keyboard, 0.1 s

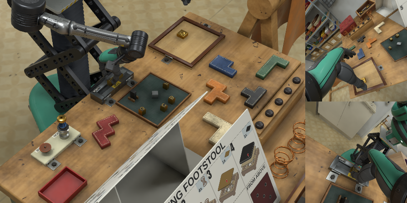R -116 1128 1196, -1 100 2, -77 -2 63, 5, tips 15 31 124, 16 58 125, 7 45 63, -10 43 56, -22 42 51. L 77 935 1390, 0 100 0, -83 0 56, 96, tips 15 12 123, 21 -106 124, 4 -106 125, -13 -107 122, -28 -104 102. Camera 1175, 1 72 70, 100 -2 0

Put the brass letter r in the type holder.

R> x5 thumb 0 -3 1 index 0 3 2
